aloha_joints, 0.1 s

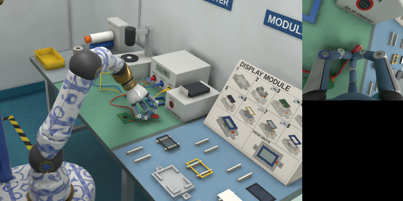R joints 17 21 56 110 120 -65 -12, 521 99 26, 43 -39 -81, -26 -92 30, 2, tips 0 -10 132, 6 3 130, -8 6 133. Torso joints 299. Base. Camera -155 -933 847, 47 72 -52, 86 -51 6
[0.298, 0.367, 0.973, 1.923, 2.089, -1.139, -0.211, 0.02, 0.000, -0.010, 0.132, 0.006, 0.003, 0.130, -0.008, 0.006, 0.133, 0.299, 0.000, 0.000, 0.000]

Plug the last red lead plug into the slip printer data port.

[0.307, 0.338, 0.990, 1.906, 2.126, -1.159, -0.245, 0.00, 0.000, -0.007, 0.130, 0.007, 0.004, 0.131, -0.004, 0.003, 0.130, 0.299, 0.000, 0.000, 0.000]
